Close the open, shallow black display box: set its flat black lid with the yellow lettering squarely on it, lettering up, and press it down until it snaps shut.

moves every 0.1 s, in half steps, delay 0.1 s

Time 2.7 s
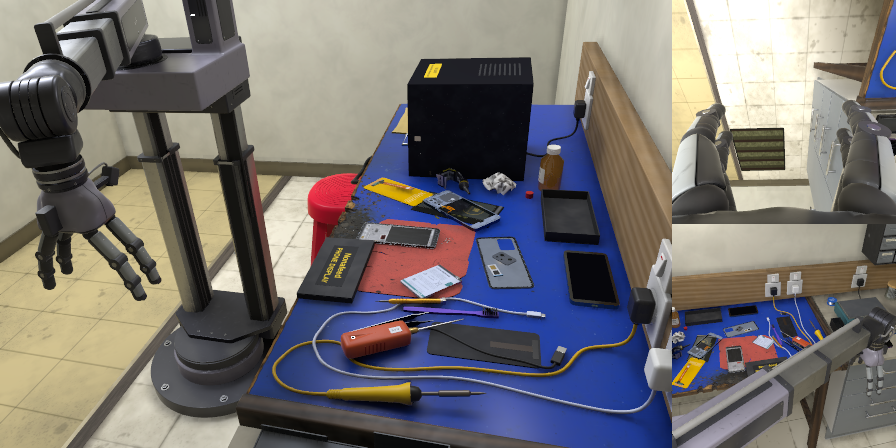C531 R409607406500600500596500473126t518426647i518574647m482574647r482426647e404545430

hold
R513500509t500505500i500495500m500495500r500505500
R535500521
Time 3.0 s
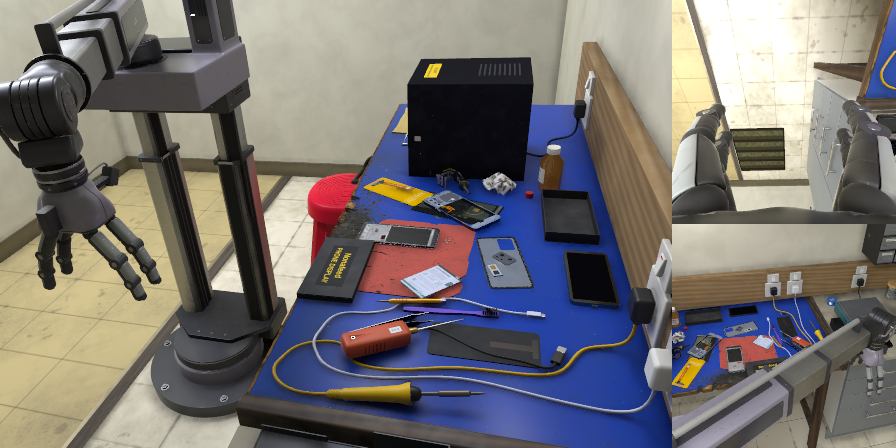C531 R410607406500600500596500473126t518427647i518572647m482572647r482427647e404545431

R560500536
R577500546t500503500i500497500m500497500r500503500
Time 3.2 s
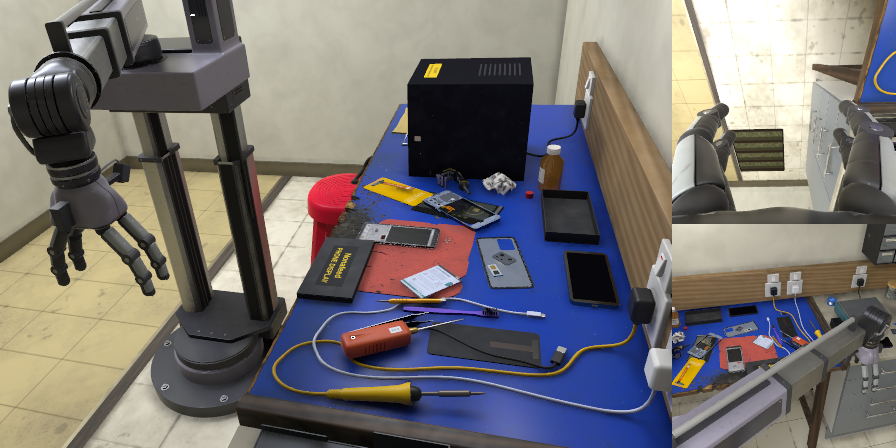C531 R413607409500600500596500473122t518431647i518569647m482569647r482431647e406545432

R584500553t500506502i500489503m500489503r500511503
R589500557t500501500i500498500m500498500r500502500
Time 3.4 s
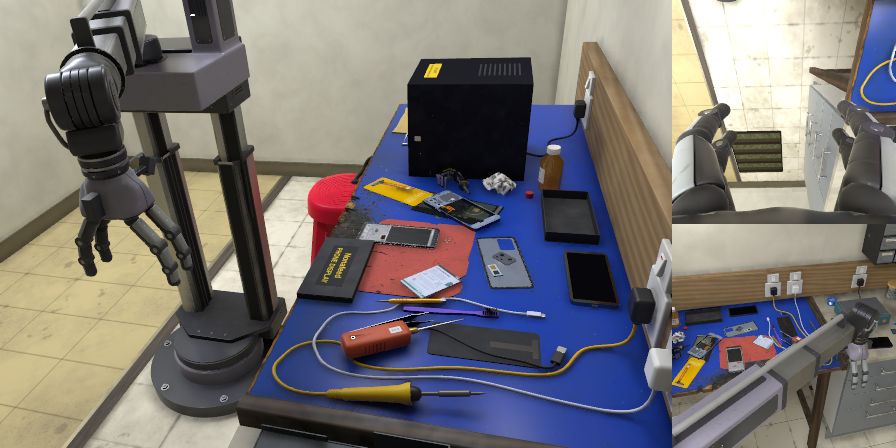C531 R422607414500600500596500473119t518432647i518567647m482567647r482433647e413545437

R586500554t500505502i500491502m500491502r500509502
R589500554t500514502i500479502m500479502r500521502
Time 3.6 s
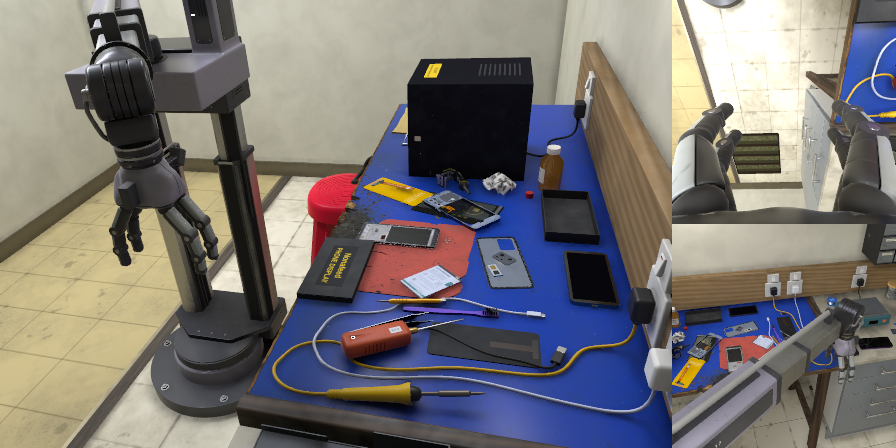C531 R434607422500600500596500473112t518435648i518563648m482563648r482437648e425545445

R587500553t500502500i500498500m500498500r500502500
R589500554t500494497i500510497m500510497r500490497
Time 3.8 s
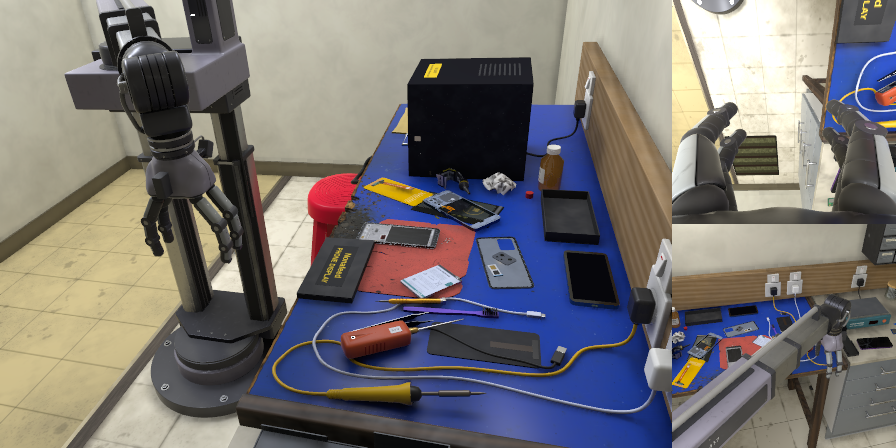C531 R443607428499600500596500472091t518444649i518551650m482551650r482449650e433545451

R589500554
R587500553
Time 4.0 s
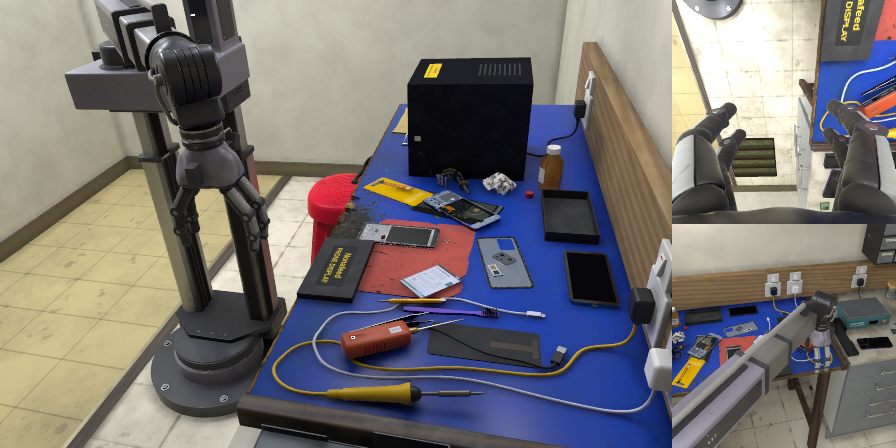C531 R453607433499600500596500472112t518435647i518563647m482563647r482437647e441545456

R589500554t500499500
R589500554
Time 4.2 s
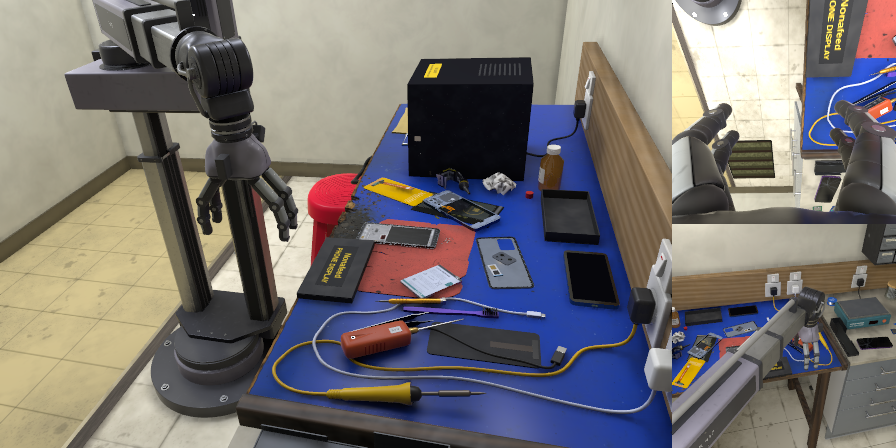C531 R460607438500600500596500473116t518434646i518566647m482566647r482434647e445545458

R586500554
R587500553
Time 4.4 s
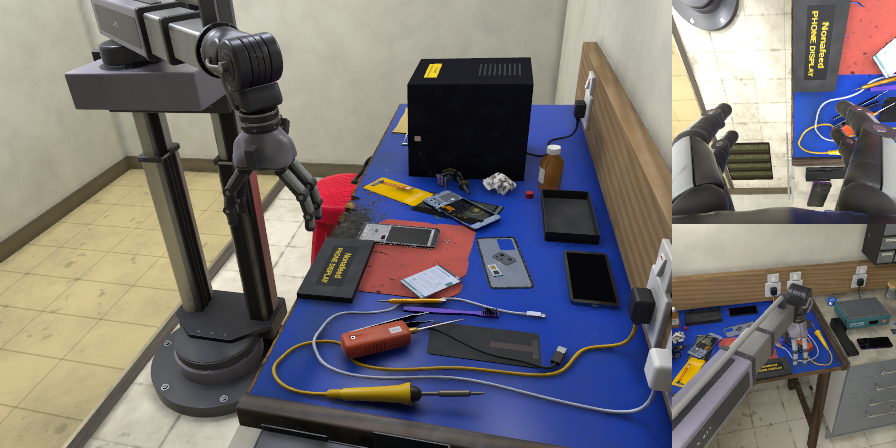C531 R471607445499600500596500472116t518434647i518566646m482566646r482434646e457545466

R581500550
R571500544501498499500
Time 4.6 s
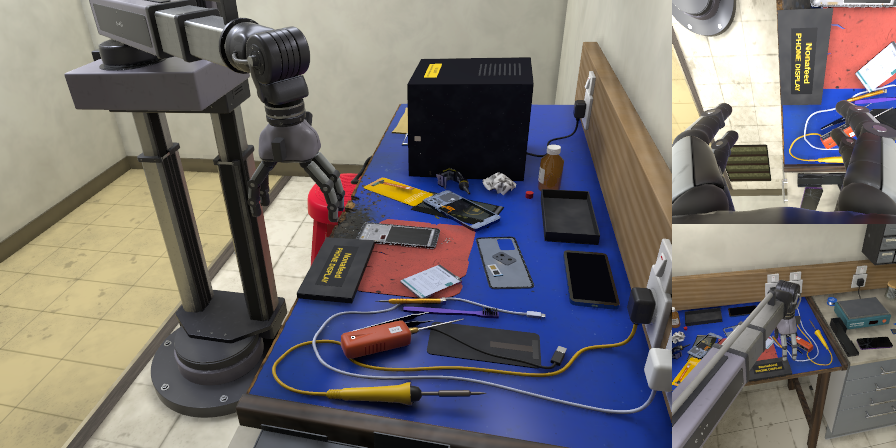C531 R480607451499600500596500472116t518434647i518566646m482566646r482434646e465545471

R555500535
R542500525
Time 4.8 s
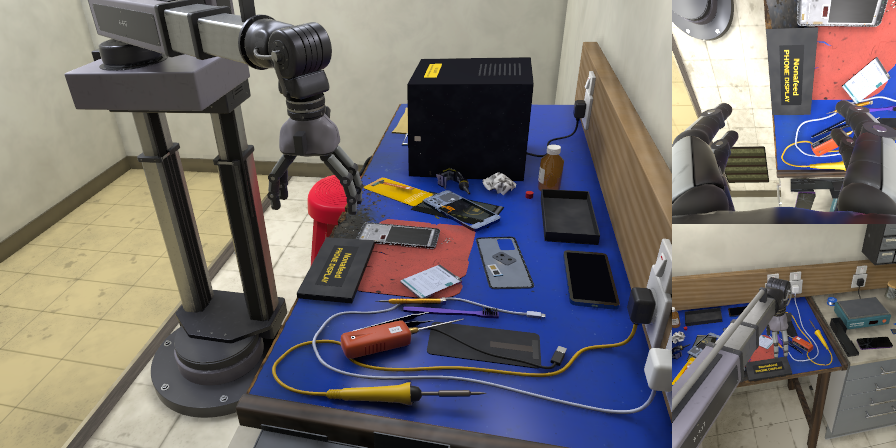C531 R486607455500600500596500473116t518434647i518566646m482566646r482434646e470545474

R526500516
R516500509
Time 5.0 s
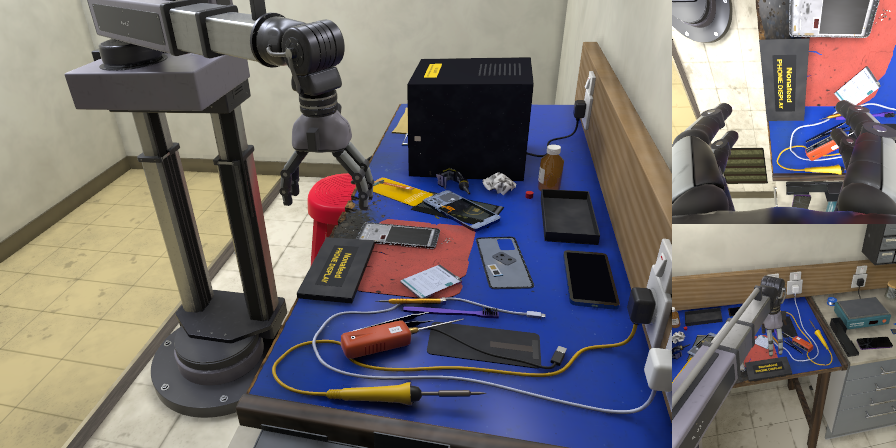C531 R489607457500600500596500473116t518434647i518566646m482566646r482434646e473545475

R509500505
hold
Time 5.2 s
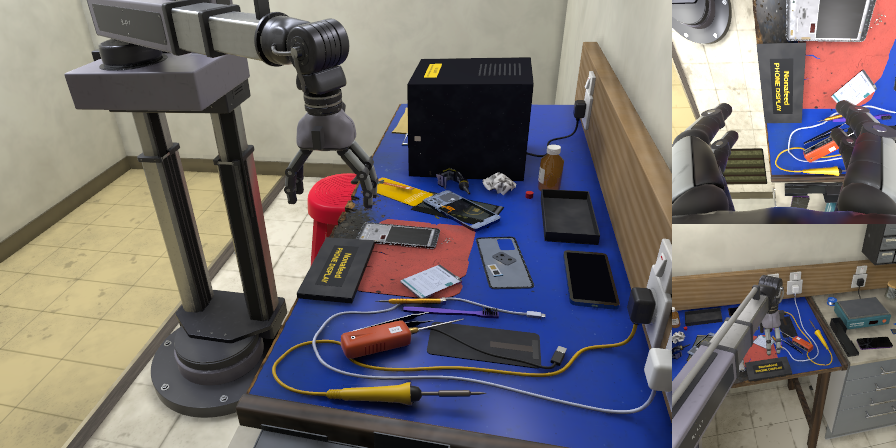C531 R491607457500600500596500473116t518434647i518566646m482566646r482434646e474545476

hold
R500500500
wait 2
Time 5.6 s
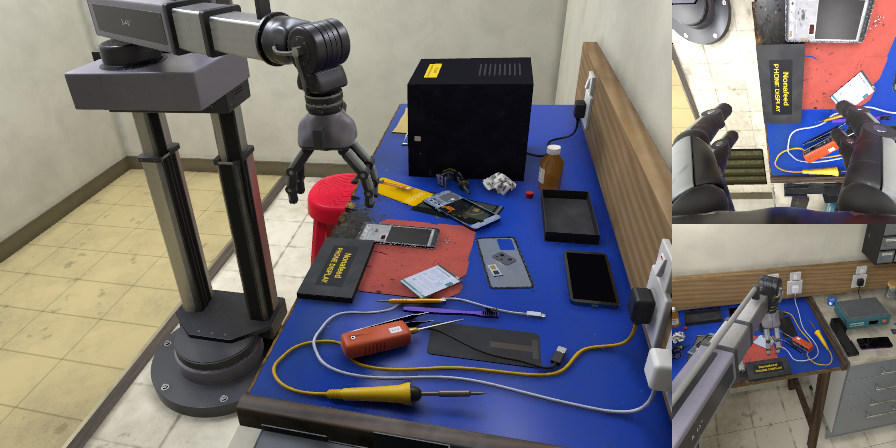C531 R491607457500600500596500473116t518434647i518566646m482566646r482434646e474545476

R500508500e501508501
R500522500e501522501
R500538500e501536501
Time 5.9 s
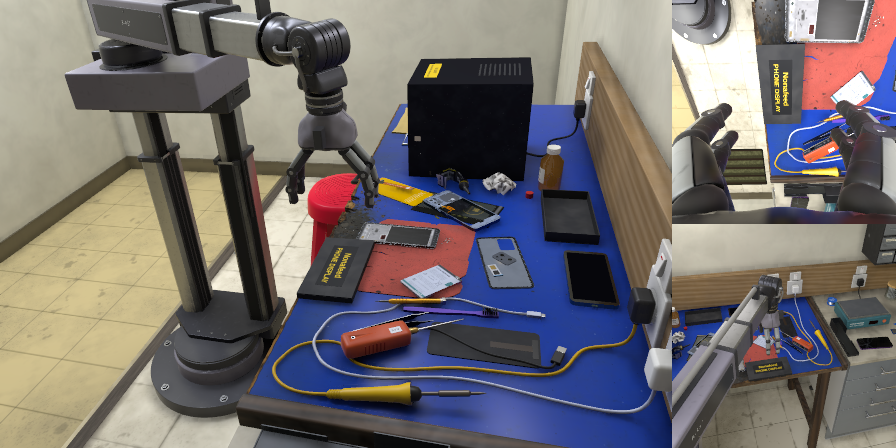C531 R491607457500600500596500473116t518434647i518566646m482566646r482434646e474546476

R500550500e500544500
R500560500e500546500
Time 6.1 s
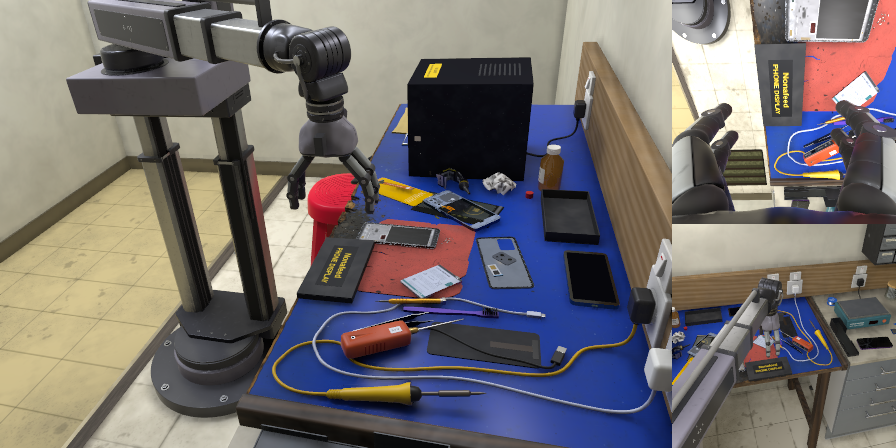C531 R491612457500600500596500473116t518434647i518566646m482566646r482434646e474552476

R500560500e500546500
R500560500e500546500
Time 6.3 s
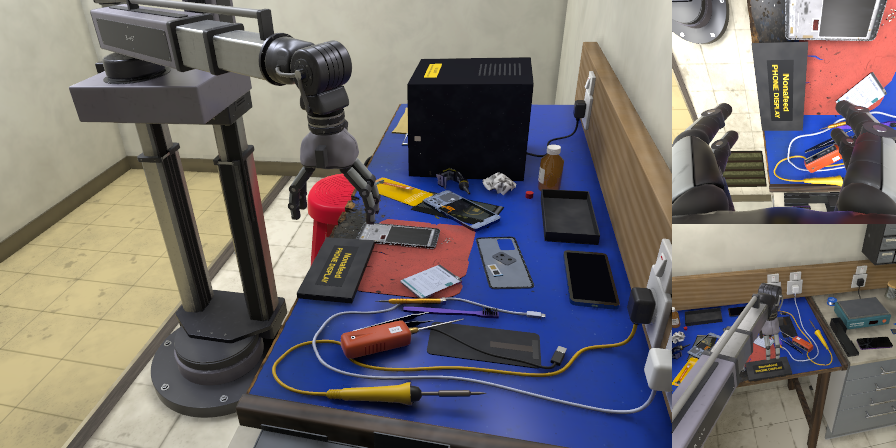C531 R491617458500600500596500473116t518434647i518566646m482566646r482434646e474557476

R500558500e500544500
R500558500e500544500
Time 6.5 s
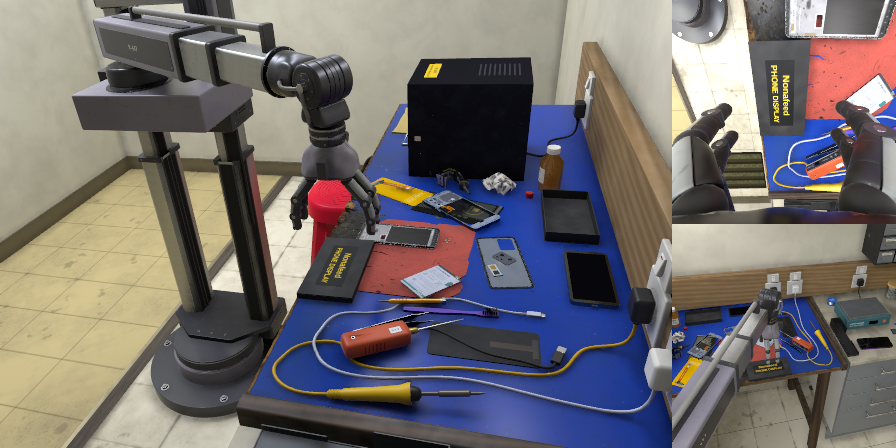C531 R491621458500600500596500473116t518434647i518566646m482566646r482434646e474560476

R500558500e500544500
R500558500e500544500
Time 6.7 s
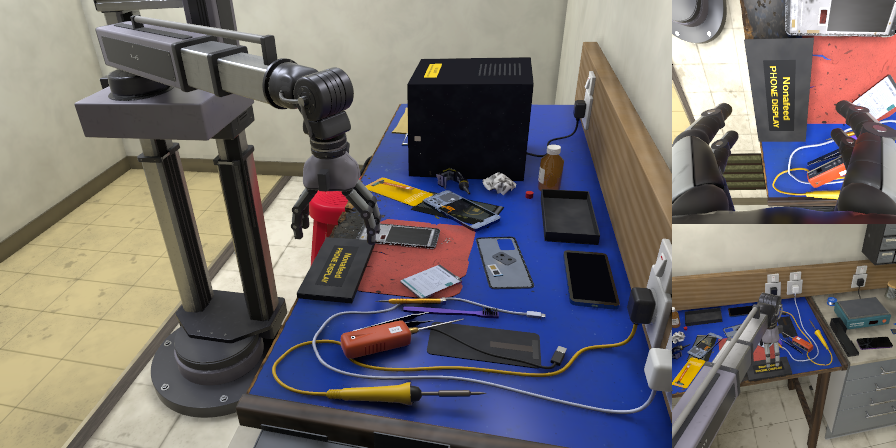C531 R491627458500600500596500473116t518434647i518566646m482566646r482434646e474567476

R500554500e500544500
R500544500e500544500
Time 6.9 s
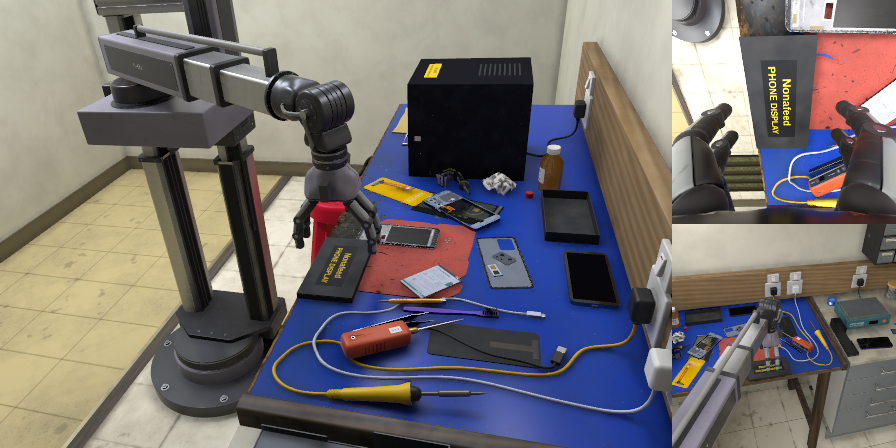C531 R491632458500600500596500473116t518434647i518566646m482566646r482434646e474572476

R500530500e500530500
hold
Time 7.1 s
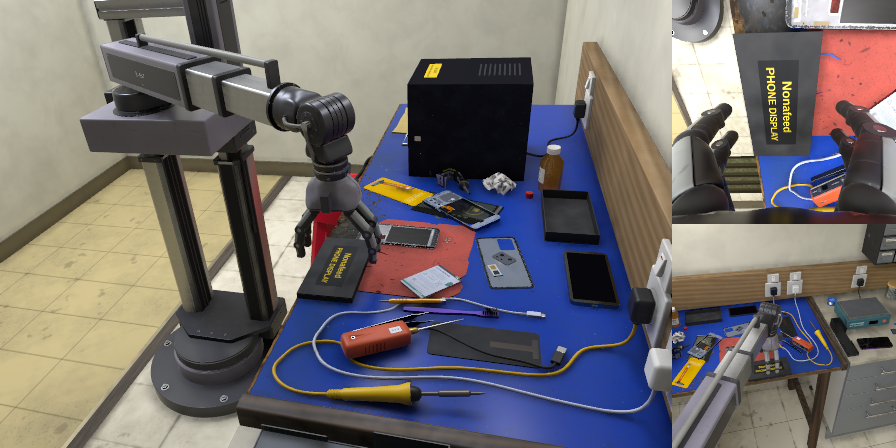C531 R491637458500600500596500473116t518434647i518566646m482566646r482434646e474576476

hold
hold
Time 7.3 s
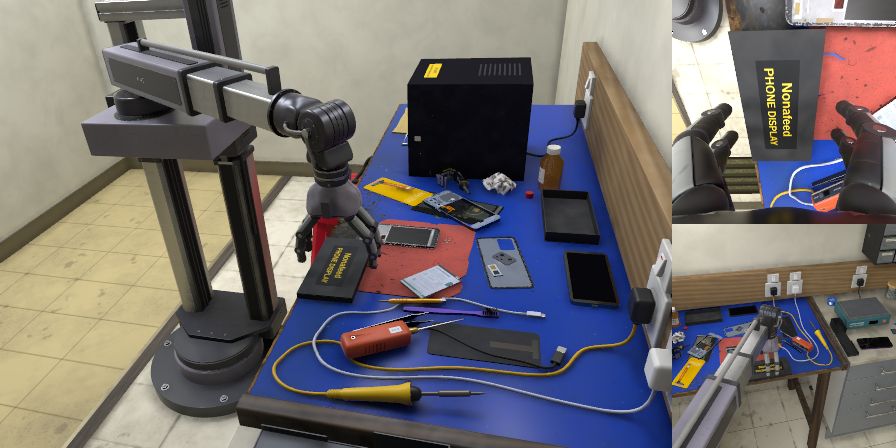C531 R491637458500600500596500473116t518434647i518566646m482566646r482434646e474576476

hold
R496500502
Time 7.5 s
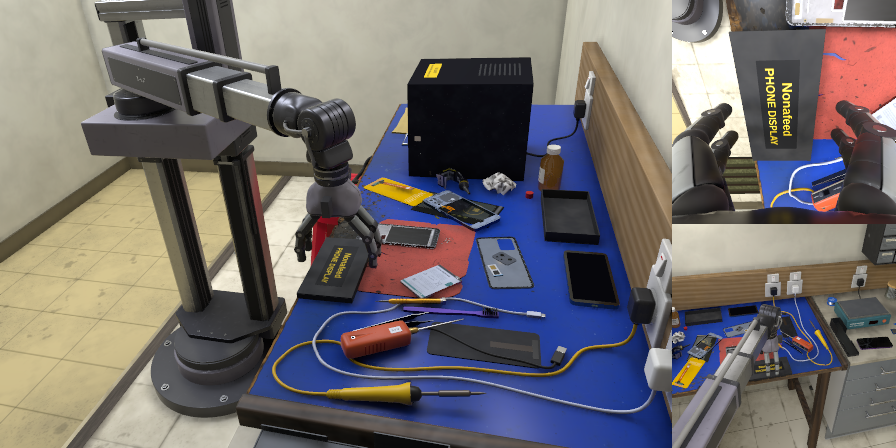C531 R491637458500600500596500473116t518434647i518566646m482566646r482434646e474576476

R492500503
hold
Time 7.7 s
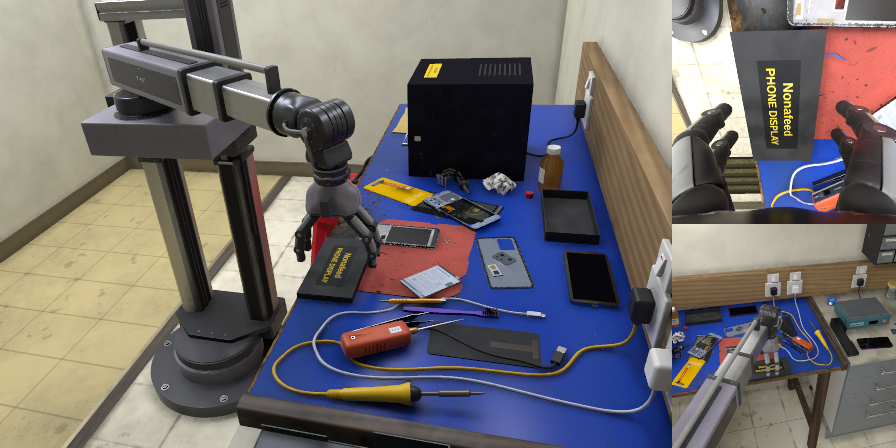C531 R490637458500600500596500473116t518434647i518566646m482566646r482434646e473576476

R496500502500502500500
R499500501
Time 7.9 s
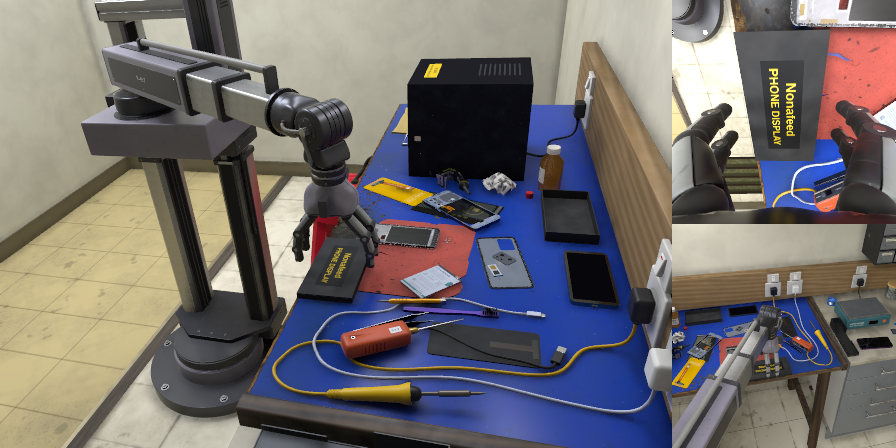C531 R489637458500600500596500473116t518434647i518566646m482566646r482434646e473576476

hold
hold
hold
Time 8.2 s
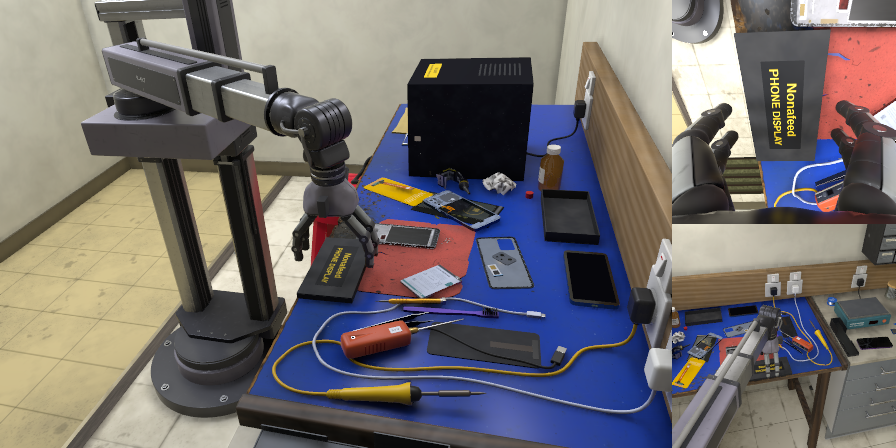C531 R489637458500600500596500472116t518434647i518566646m482566646r482434646e473576477

R500504500
R500516500e501516501
R500530500e501530501
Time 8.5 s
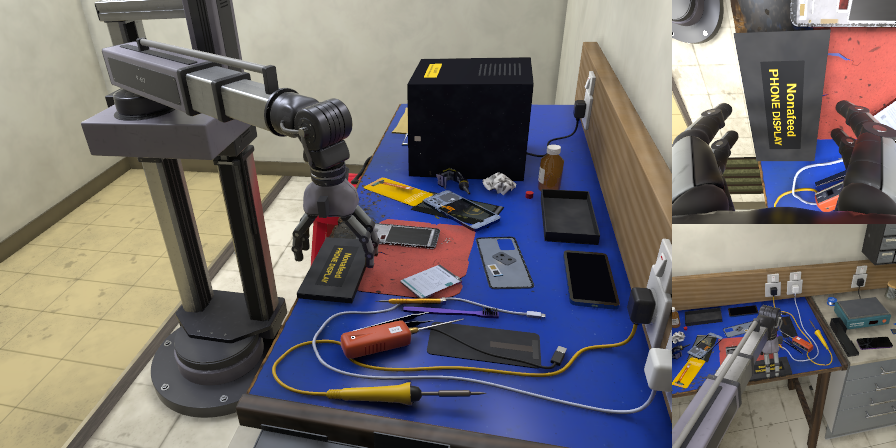C531 R489638458500600500596500472116t518434647i518566646m482566646r482434646e473577477

R500536500e501536501
R500528500e500528500
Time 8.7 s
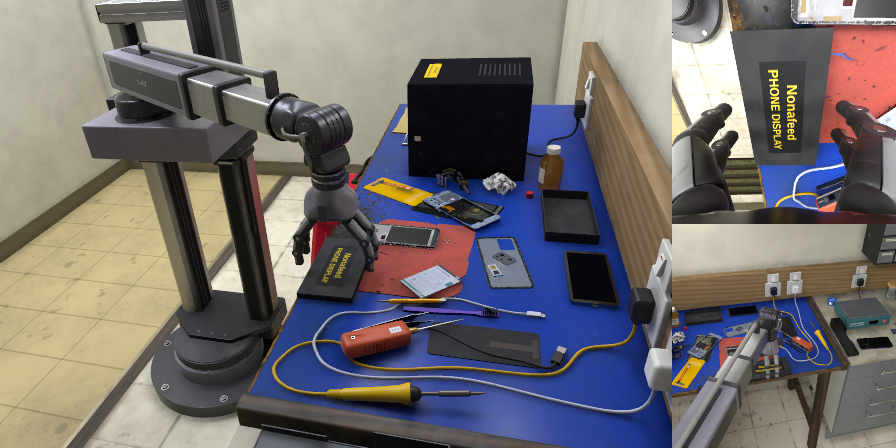C531 R489641458500600500596500472116t518434647i518566646m482566646r482434646e473581477

R500512500
R500502500
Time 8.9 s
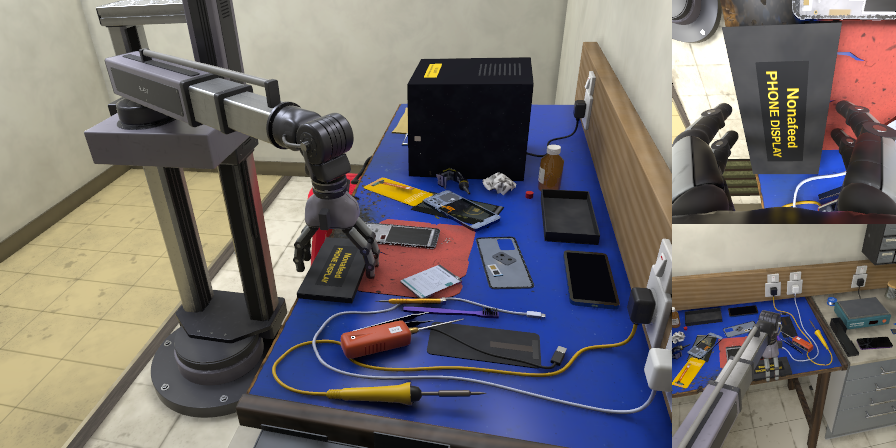C531 R489644458500600500596500472116t518434647i518566646m482566646r482434646e472583477

hold
hold
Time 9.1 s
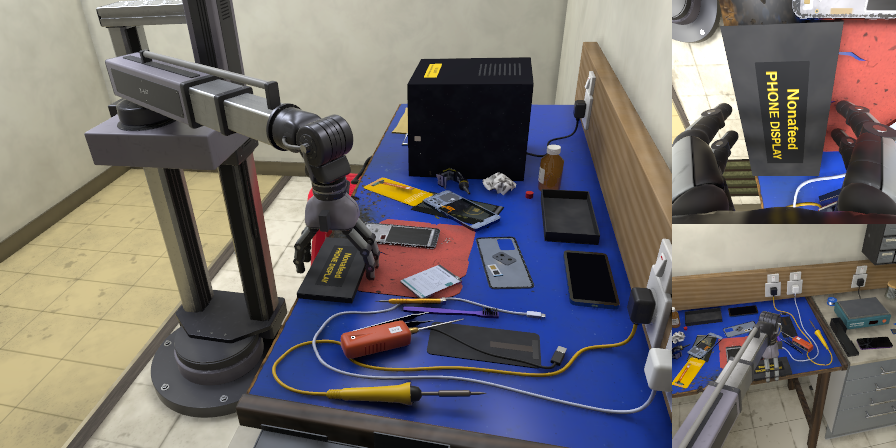C531 R489644458500600500596500472116t518434647i518566646m482566646r482434646e472583477

Rt500503500i500498500m500498500r500502500
Rt500509500i500493500m500493500r500507500
Rt500513500i500487500m500487500r500513500
Ri500488500m500487500r500512500
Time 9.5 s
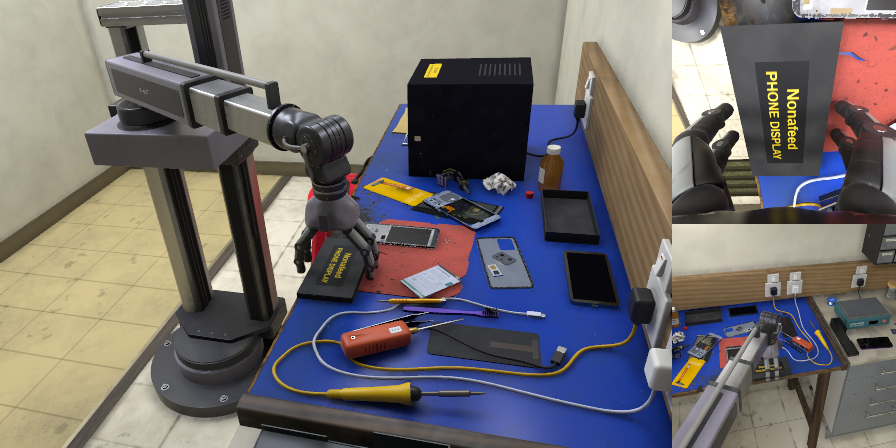C531 R489644458500600500596500472106t518440647i518562646m482563646r482438646e473582477

Rt500506500i500487500m500487500r500512500
Rt500495501i500495501m500496501r500503501
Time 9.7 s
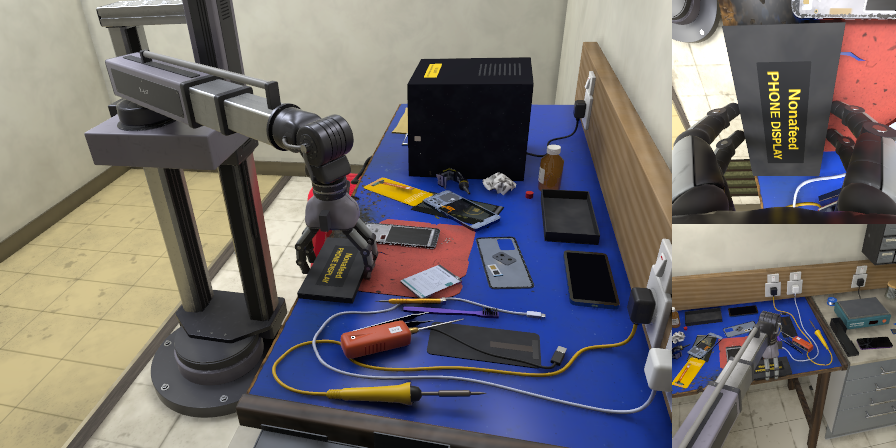C531 R490644458500600500596500472097t518445647i518558646m482558646r482444646e473582477

Rt500507502i500480502m500480502r500520501
Rt500520501i500465499m500465499r500536498
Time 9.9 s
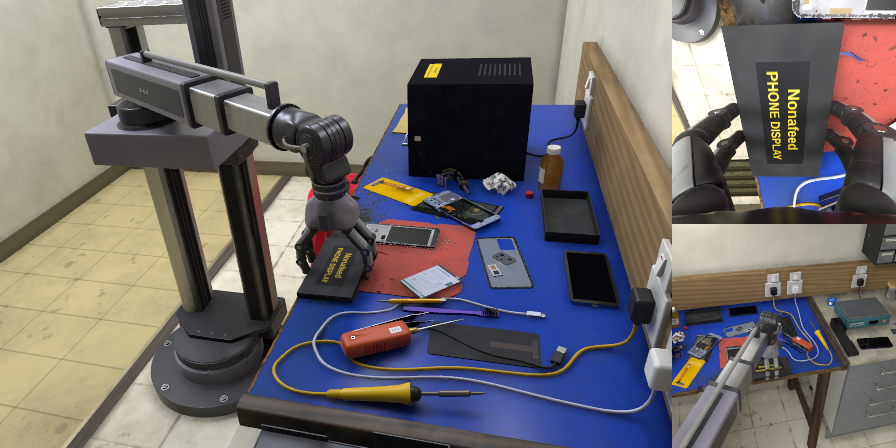C531 R489644458500600500596500472097t518443647i518556646m482556646r482444646e472582477

Rt500526499i500456495m500456495r500545494
Ri500456494m500456494
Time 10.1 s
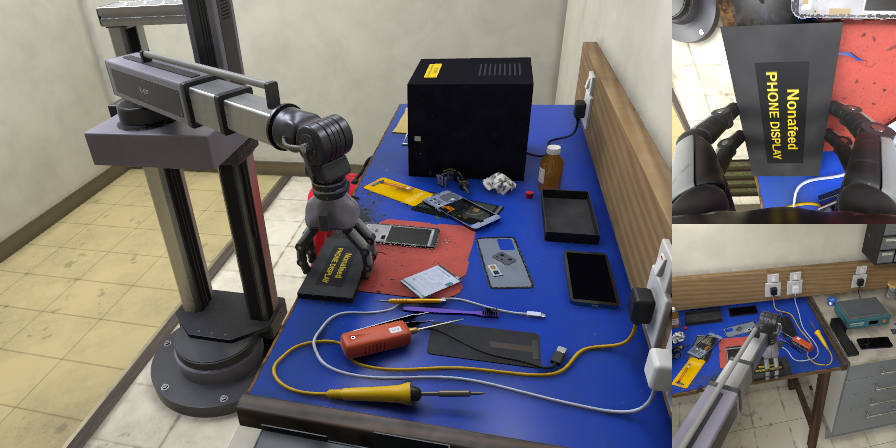C531 R490644458501600500596499472095t518445648i518555647m482555647r482445647e472582477

hold
Ri500455494m500455494
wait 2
R497494500e503494500
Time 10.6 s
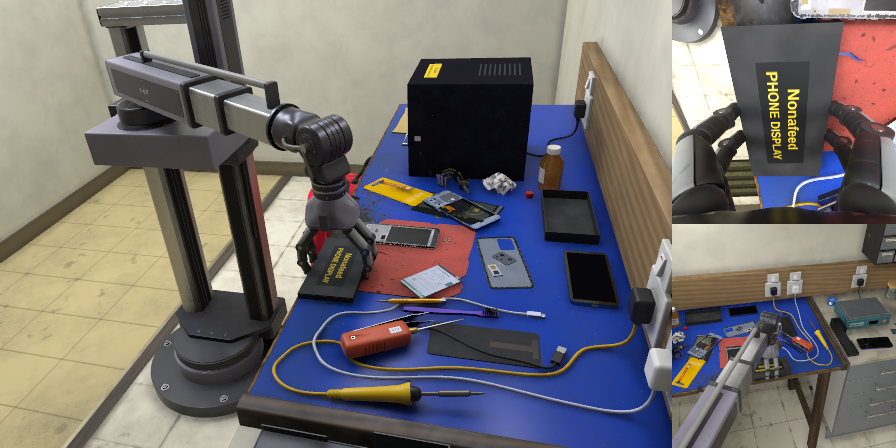C531 R490644458501600500596499472093t518446648i518555647m482555646r482446647e472582477

R497480500e503480500
R500462500e503464500
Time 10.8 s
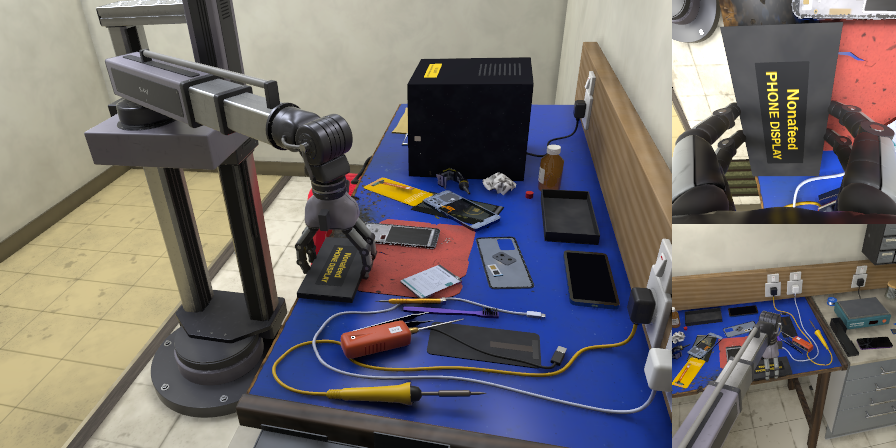C531 R489642458500600500596500472093t518445648i518555647m482555647r482445647e472581477

R500450500e503456500
R500450500e503454500
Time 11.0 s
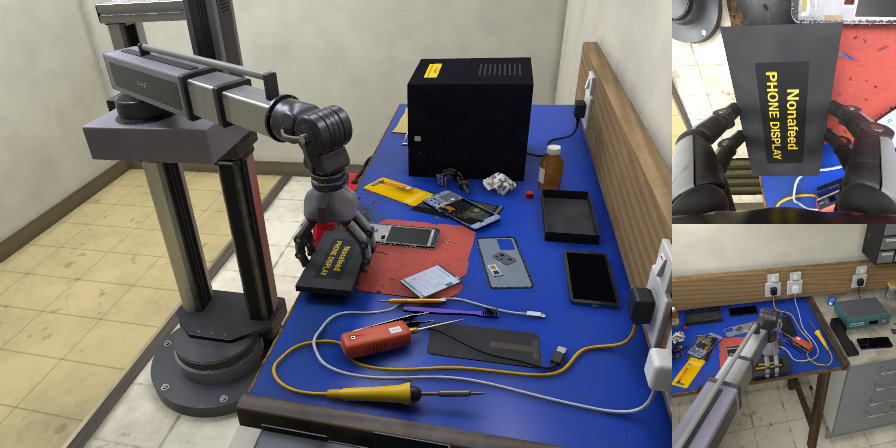C531 R489637458500600500596500472093t518445648i518555647m482555647r482445647e472576477

R500458500e501458501
R500474500e501474501
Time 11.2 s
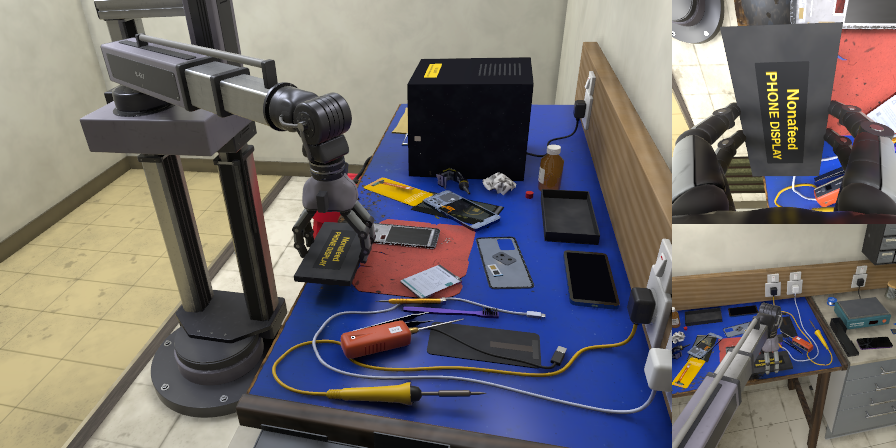C531 R489633458500600500596500472093t518445648i518555647m482555647r482445647e472571477

hold
hold
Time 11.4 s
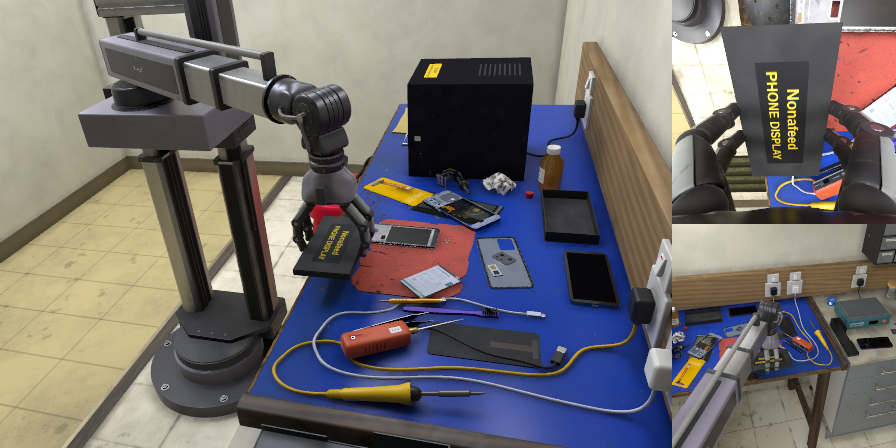C531 R489631458500600500596500472093t518445648i518555647m482555647r482445647e472570477

hold
hold
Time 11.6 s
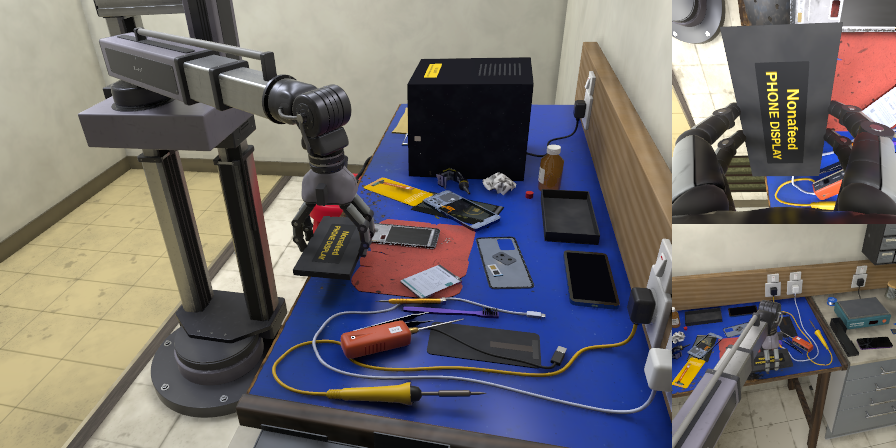C531 R489632458500600500596500472093t518445648i518555647m482555647r482445647e472570477

R529500507
R559500513
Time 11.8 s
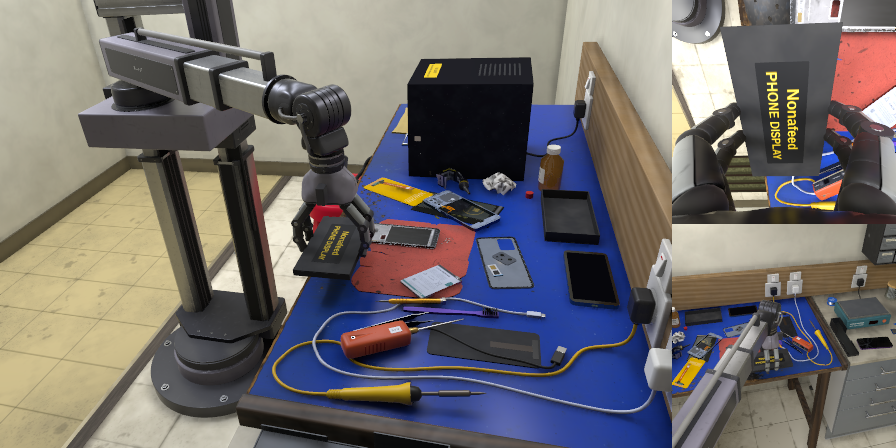C531 R490632458500600500596500472093t518445648i518555647m482555647r482445647e472570477

R584500521
R602500526500500497500
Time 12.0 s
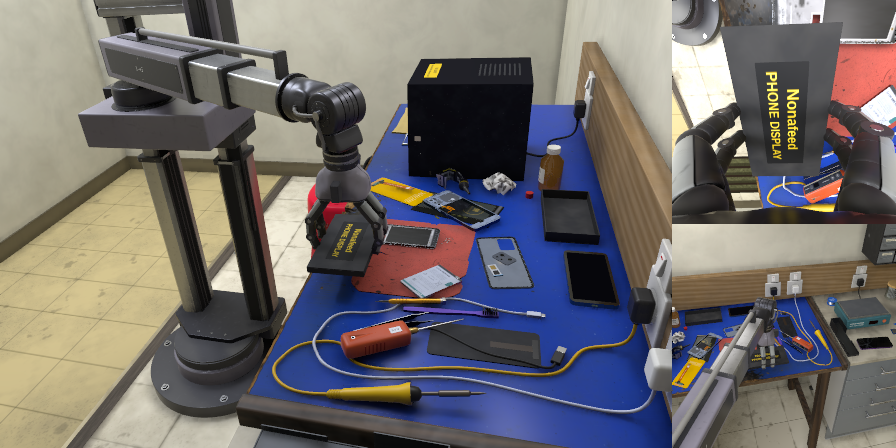C531 R497632460500600500596500472093t518445648i518555647m482555647r482445647e478570478

R612500529
R610500528501500496500
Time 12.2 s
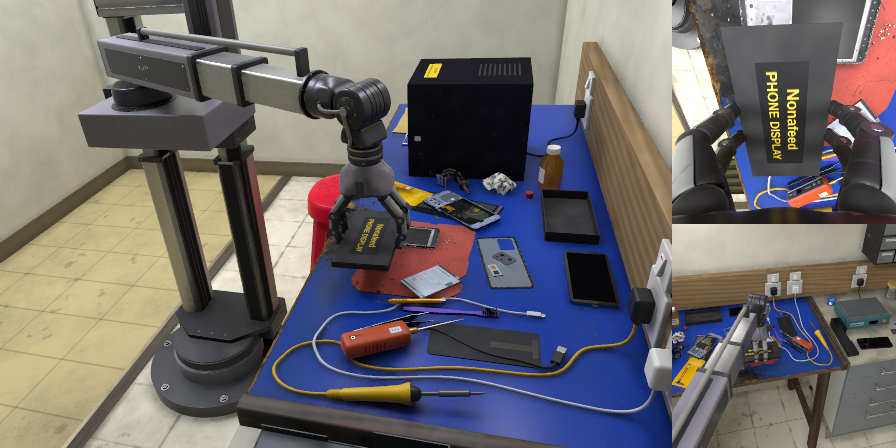C531 R509632463501600500596499472093t518445648i518555647m482555647r482445647e487570480

R609500527
R609500527
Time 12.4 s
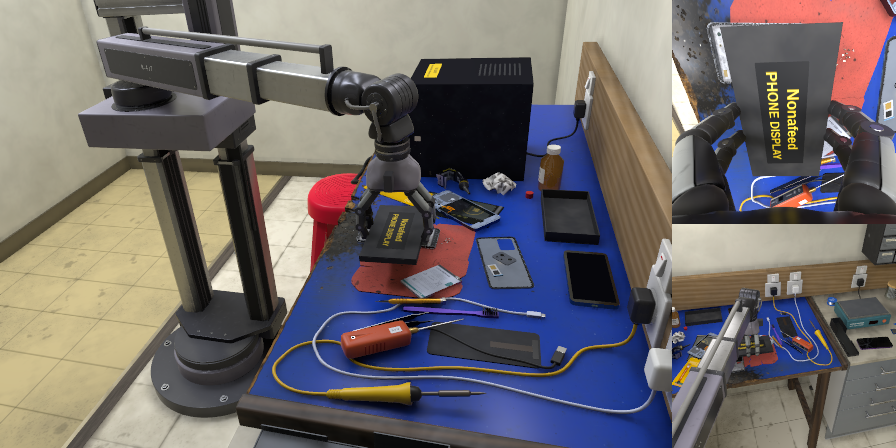C531 R523632467502600500596498472093t518445648i518555647m482555647r482445647e503570482

R613500528501500499500
R610500528501500496500
